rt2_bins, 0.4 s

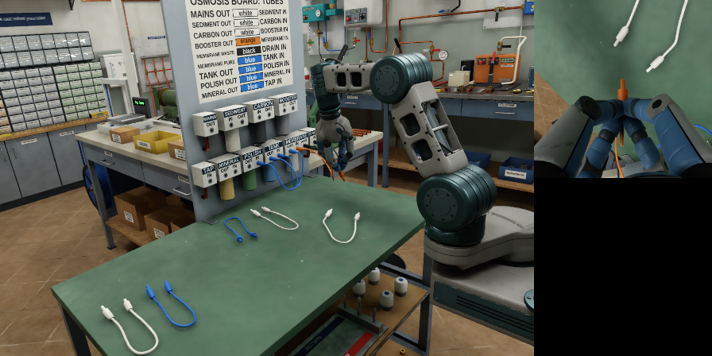R 526 -13 160, 2 -23 -97, 98 20 -3, 1, tips 0 -8 158, 10 0 158, 0 12 158, -12 0 158. Base. Camera -133 903 538, 69 -64 -34, -70 -71 -8

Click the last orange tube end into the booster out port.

0 121 106 163 124 68 82 255 128 128 128 128 128 128 128 128 128 128 128 128 128 128 128
